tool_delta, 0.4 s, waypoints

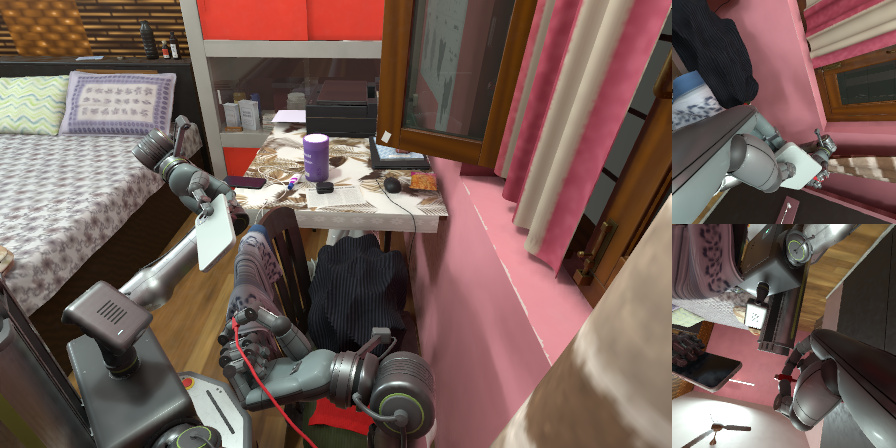R -145 378 349, -72 -56 42, -65 75 -12, 0, tips 21 47 127, 23 70 129, 7 53 75, -12 51 67, -26 49 61. L -223 357 579, 32 -3 -95, -75 -62 -24, 4, tips 19 -42 148, 24 -66 150, 5 -62 149, -15 -59 144, -32 -61 130. Camera 1400, 0 55 84, 100 0 0

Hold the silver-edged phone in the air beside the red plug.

R500500500500500500500t503517490i502481488m500500500r500500500l501500501 L492475566493499503496t497466485i499522490m501511494r500502499l499499500
